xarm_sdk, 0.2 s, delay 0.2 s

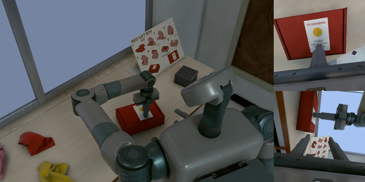R 454 -150 132, 94 32 -10, 11 0 99, 70. L 570 -22 83, 0 0 -100, 2 -100 0, 0. Base. Camera -373 414 1233, 68 -28 -68, -38 -93 0
right.set_servo_cartesian([454.2, -150.0, 131.7, 95.8, -2.0, 108.7])
right.set_gripper_position(468)
left.set_servo_cartesian([569.7, -22.0, 83.5, -180.0, 0.0, 1.2])
left.set_gripper_position(0)
base.move(0.0, 0.0, 0.0)

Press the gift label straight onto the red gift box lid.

right.set_servo_cartesian([454.3, -150.3, 131.6, 95.8, -1.9, 108.6])
left.set_servo_cartesian([563.5, -22.5, 165.8, -180.1, 0.1, 1.1])
base.move(-0.1, 0.0, 0.0)
